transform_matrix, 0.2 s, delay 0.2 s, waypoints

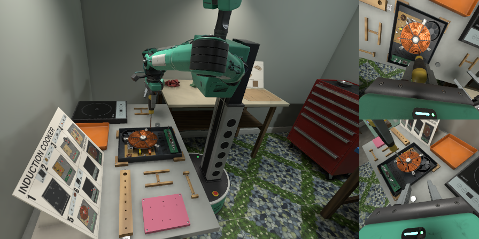R 428 16 198, 34 61 -71, 87 -49 0, 45. L 438 192 240, 0 0 -100, 17 -99 0, 29. Base. Camera 561 1035 661, -27 -82 -50, -96 24 12
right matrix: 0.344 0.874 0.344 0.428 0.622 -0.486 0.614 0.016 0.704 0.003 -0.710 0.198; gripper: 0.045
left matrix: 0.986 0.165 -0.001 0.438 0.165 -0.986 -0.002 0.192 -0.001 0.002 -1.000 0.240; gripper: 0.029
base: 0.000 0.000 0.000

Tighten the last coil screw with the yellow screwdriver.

right matrix: 0.343 0.874 0.344 0.427 0.621 -0.486 0.615 0.016 0.704 0.003 -0.710 0.198
left matrix: 0.707 0.707 0.003 0.447 0.707 -0.707 -0.005 0.161 -0.001 0.005 -1.000 0.240; gripper: 0.000
base: 0.000 -0.001 0.000
